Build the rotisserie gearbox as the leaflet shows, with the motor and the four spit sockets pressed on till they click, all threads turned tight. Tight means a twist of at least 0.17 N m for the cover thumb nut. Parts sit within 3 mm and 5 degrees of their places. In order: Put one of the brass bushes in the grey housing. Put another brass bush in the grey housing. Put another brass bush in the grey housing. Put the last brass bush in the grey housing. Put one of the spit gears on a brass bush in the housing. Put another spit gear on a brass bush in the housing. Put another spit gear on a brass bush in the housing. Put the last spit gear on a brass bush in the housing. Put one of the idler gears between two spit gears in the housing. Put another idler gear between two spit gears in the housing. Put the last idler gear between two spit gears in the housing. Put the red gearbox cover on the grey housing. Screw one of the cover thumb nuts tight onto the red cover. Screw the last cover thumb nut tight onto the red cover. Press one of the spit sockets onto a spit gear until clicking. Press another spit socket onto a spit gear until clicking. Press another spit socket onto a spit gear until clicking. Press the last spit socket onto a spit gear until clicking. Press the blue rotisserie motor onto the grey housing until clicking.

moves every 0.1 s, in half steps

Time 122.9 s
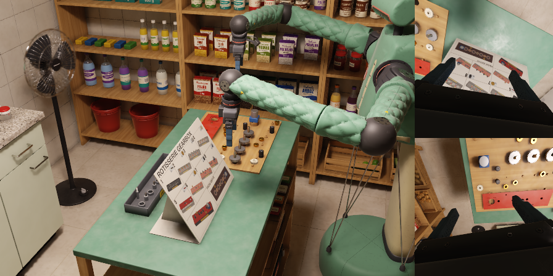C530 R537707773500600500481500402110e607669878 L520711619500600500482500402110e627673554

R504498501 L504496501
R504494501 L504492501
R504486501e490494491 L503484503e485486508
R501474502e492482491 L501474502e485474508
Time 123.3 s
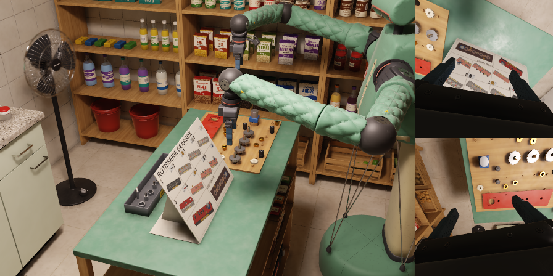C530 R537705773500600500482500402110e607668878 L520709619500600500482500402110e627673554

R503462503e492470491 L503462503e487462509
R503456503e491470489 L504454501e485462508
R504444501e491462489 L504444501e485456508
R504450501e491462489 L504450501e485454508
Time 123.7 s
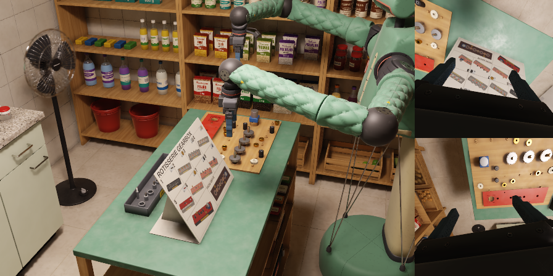C530 R537697773500600500482500402110e607660878 L520701619500600500482500402110e627665554

R504456501e490466491 L503456503e485456508
R502456501e490464491 L501452502e485454508
R501452502e491460489 L501450502e485452508
R503454503e490462491 L504454501e485454508
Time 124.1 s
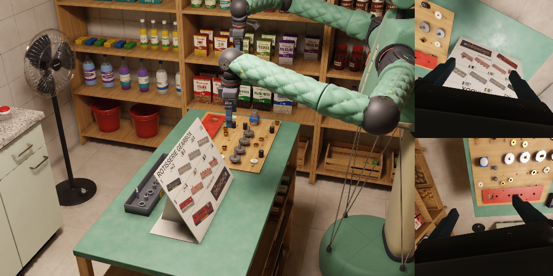C530 R537687773500600500482500402110e607651878 L520691619500600500482500402110e627656554

R504456501e490464491 L504456501e485456508
R504452501e491460489 L503450503e485452508
R504456501e491464489 L503454503e485454508
R503460503e490468491 L504458501e485458508
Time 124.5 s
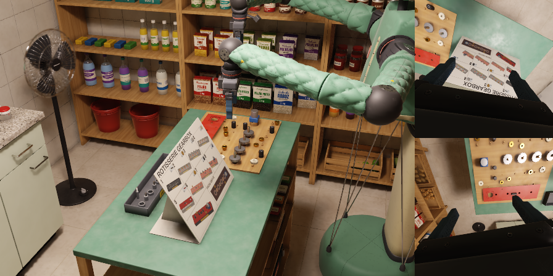C530 R537679773500600500482500402110e607642878 L520682619500600500482500402110e627647554

R501454502e491462489 L502452501e485454508
R501456502e491464489 L503456503e485456508
R504458501e491468489 L503456503e485460508
R506462502e490472491 L503460503e485462508
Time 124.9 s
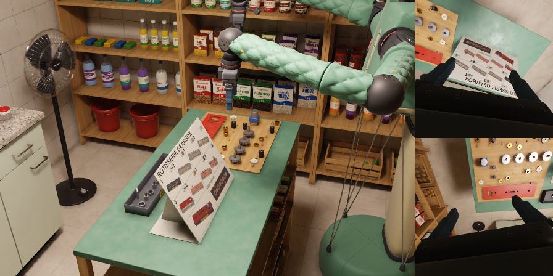C530 R537670773500600500482500402110e607634878 L520674619500600500482500402110e628639554

R504460501e490468491 L503460503e485460508
R503456503e490464491 L504456501e485456508
R503454503e491462489 L504452501e485452508
R504456501e491464489 L504454501e485454508
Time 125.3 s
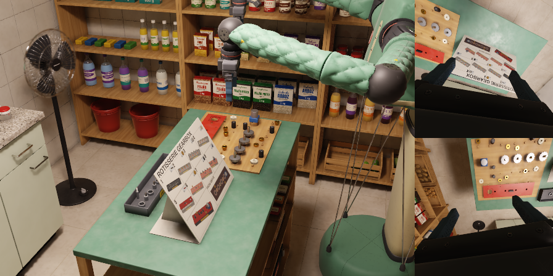C530 R537662773500600500482500402110e607625878 L520666619500600500482500402110e628631554

R504460501e489468488 L503460503e485458508
R504468501e488472490 L503468503e485460508
R503482503e490484491 L503480503e485472508
hold
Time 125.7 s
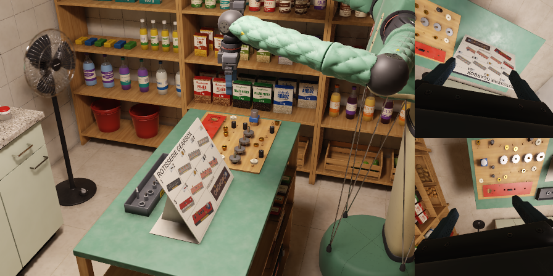C530 R537657773500600500482500402110e607618878 L520661619500600500482500402110e628623554

hold
hold
hold
R504496501
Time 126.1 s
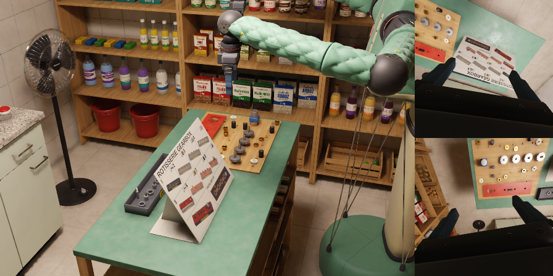C530 R537657773500600500482500402110e607619878 L519661619500600500482500402110e628624554

B500501501
B502504503
B505509506
B507515510
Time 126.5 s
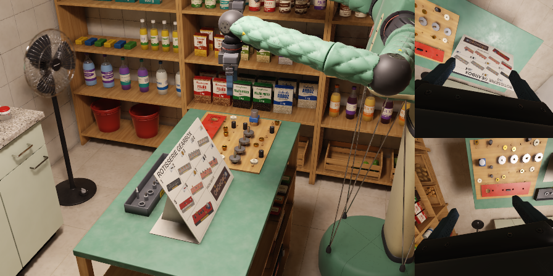C530 R535657769500600500483500402110e604619875 L520660616500600500483500401110e628624552

B510520514
B512525517
B514530521
B517535524
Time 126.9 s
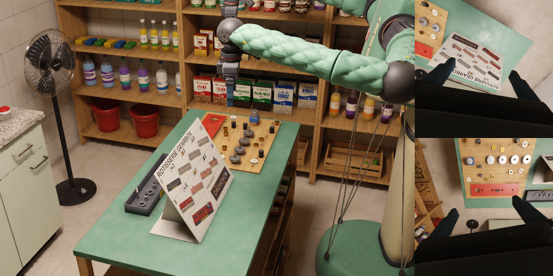C530 R526657749500600500488500401110e591619860 L519661595500600500488500401110e630624539

B519539527
B520542530
B521545532
B522548534
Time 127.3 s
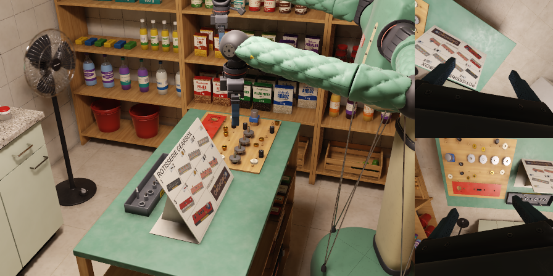C530 R514657716500600500497500400110e570618834 L520661562500600500497500400110e636624517

B523551535
B524553536
B524552536
L503496503 B524553537
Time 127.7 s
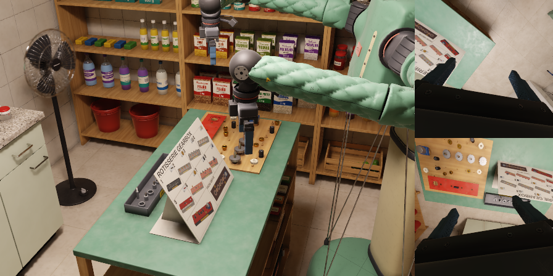C530 R504657680500600500506500400110e547618799 L524661527500600500506500400110e645624490

B524553537
B525553537
B524551536
B523549534
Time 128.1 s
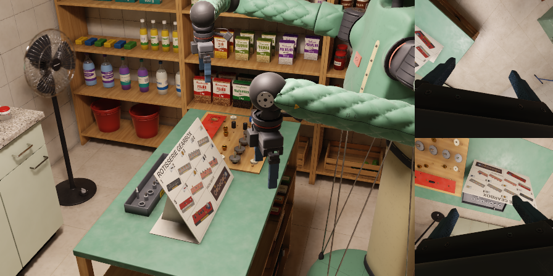C530 R497657639500600500516500401110e527618761 L533661488500600500516500401110e658624464

B521547532
B521545531
B519540528
B517537526
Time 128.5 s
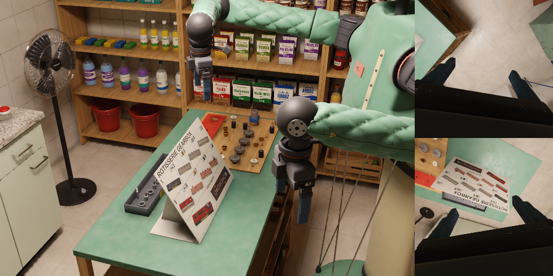C530 R495657599500600500526500403110e514618729 L545661453500600500526500403110e670624443

B515533523
B513528520
B511522516
B509517512
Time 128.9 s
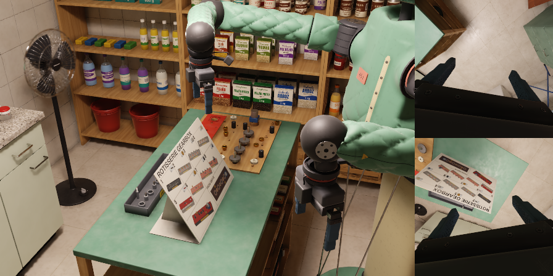C530 R495657578500600500531500405110e507619706 L554661434500600500531500405110e679624430

B506512509
B503507505
hold
hold
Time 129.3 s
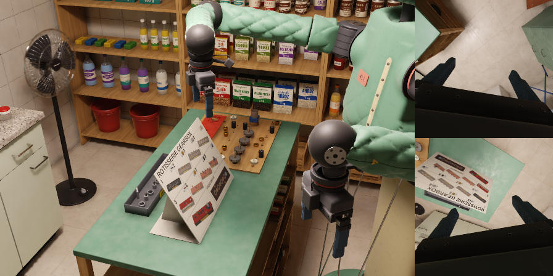C530 R495657573500600500532500405110e505619700 L555661431500600500532500405110e682623427

hold
hold
hold
R506506523500506500496
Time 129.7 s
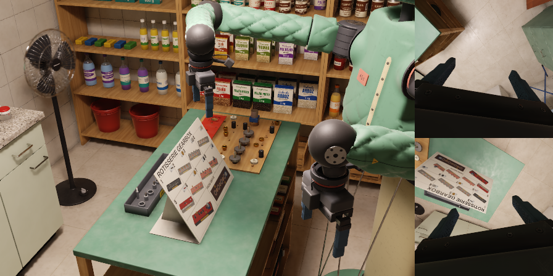C530 R495657573500600500532500405110e505619699 L555661431500600500532500405110e682624427

R510516551500512500490
R513526581500518500500
R518530599500522500491
R520534608500526500500
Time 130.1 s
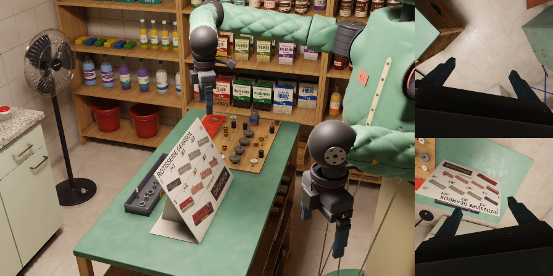C530 R497662587500600500521500402093e508622713 L555661431500600500532500405110e682624427

R519536610500526500493e527522590
R520538608500526500500
R519536604500526500493
R520540606501526498500
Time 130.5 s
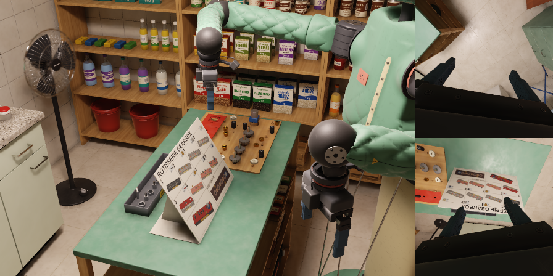C530 R501671611500600500500500400079e515627734 L555661431500600500532500405110e682624427

R520538608501526498493
R519538610500528500500e553522593
R519536610500526500493e557518588
R520538608500526500500e559522581
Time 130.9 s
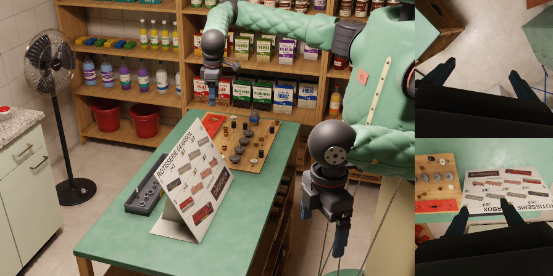C530 R505680634500600500481500402065e528631756 L555661431500600500532500405110e682624427

R520540606501526498494e563528582
R519542604500526500500e568524579
R517544603500528500493
R518550606500528500500
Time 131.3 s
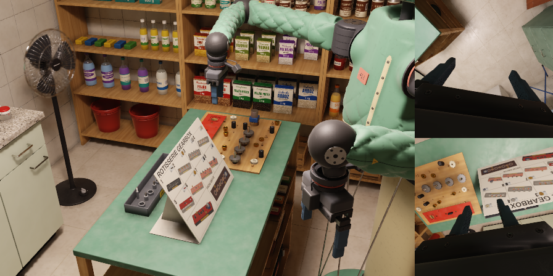C530 R508688652500600500464500407052e544636774 L555661431500600500532500405110e681623427

R517548603500528500495
R517554601500528500500
R516558599500528500495
R517562597500528500500
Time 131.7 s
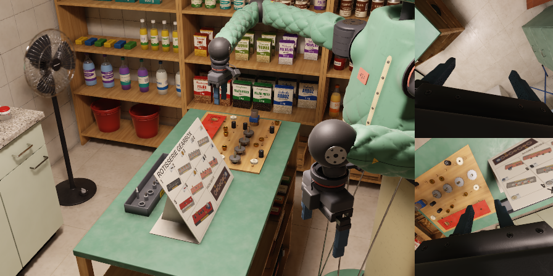C530 R511700673500600499446499416042e563640789 L555661431500600500532500405110e681623427

R516566591502528501496
R516574586502530501500
R514582577500530500500
R513590567500530500500
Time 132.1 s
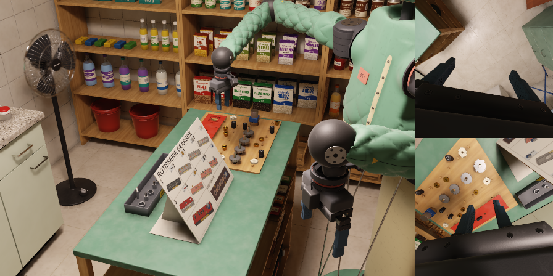C530 R515717692500600500428500431038e579641798 L555661431500600500532500405110e681623427

R510596555500528500500
R509604545500528500500
R507608533500526500497
R506610529500526500500
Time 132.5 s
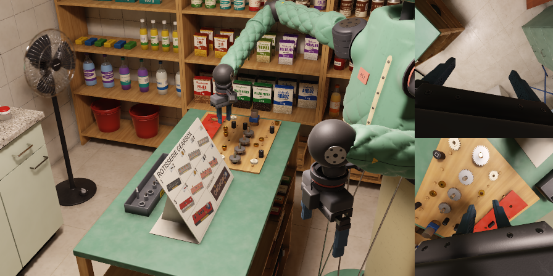C530 R516740700501600500416501446035e583643800 L555661431500600500532500405110e681623427

R505606526500524500500
R506604521499520502500
R504598514499512502500
R504576507500506500500
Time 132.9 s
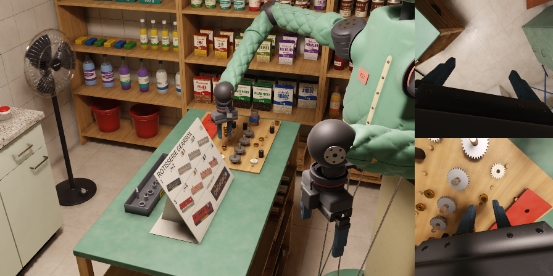C530 R516759704500600500410500456035e579647798 L555661431500600500532500405110e681623427

R503554503e465514483
R502524501
R500506500
hold
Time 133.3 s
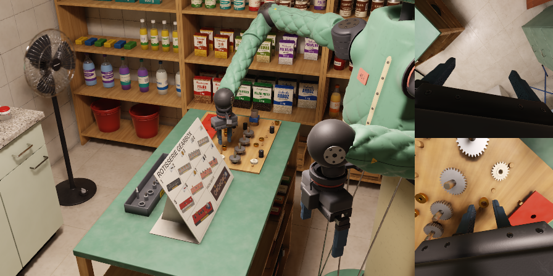C530 R516766704501600500410501457035e576648797 L555661431500600500532500405110e681623427

hold
hold
hold
R502496501
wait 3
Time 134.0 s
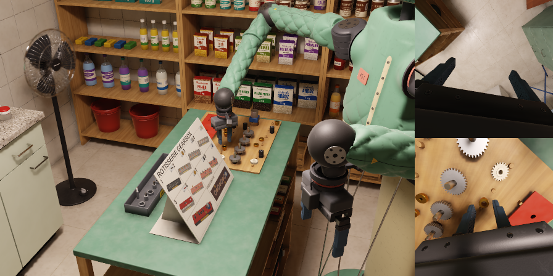C530 R516766704501600500410501457035e576648797 L555661431500600500532500405110e681623427

R502516507501500502500
R500534513
R501540511
R501530504
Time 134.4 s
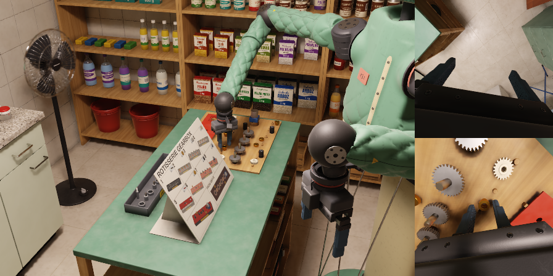C530 R516771706500600500410500457035e575649796 L555661431500600500532500405110e681623427

R502516501
hold
hold
R502496501499500502465
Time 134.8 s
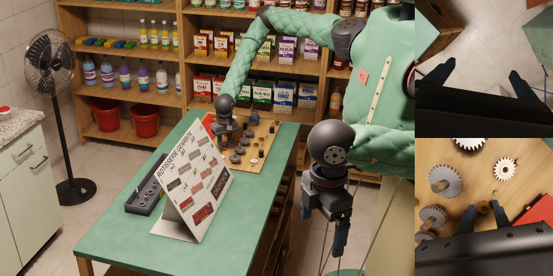C530 R516774706500600500410500457035e574650795 L555661431500600500532500405110e681623427

hold
hold
hold
hold
hold
